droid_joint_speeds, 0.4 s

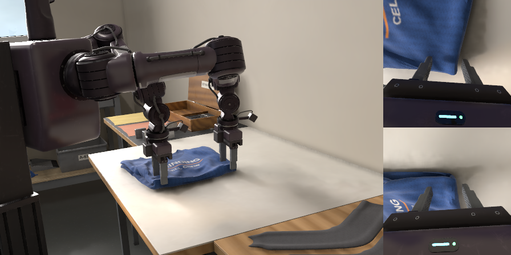R joints 96 40 -111 87 -66 7 -20, 543 -197 861, 5 11 -99, -37 -92 -12, 61. L joints 106 -18 -114 96 -66 13 0, 322 -109 860, 4 10 -99, -37 -92 -11, 60. Torso joints 708. Base. Camera -507 -1123 1307, 68 70 -22, 70 -71 -8

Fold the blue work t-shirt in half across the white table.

[0.17, 0.07, 0.08, 0.08, -0.19, 0.09, 0.01, 0.45, 0.19, 0.06, 0.21, 0.06, -0.17, 0.18, 0.00, 0.45, 0.000, 0.000, 0.000, 0.000]
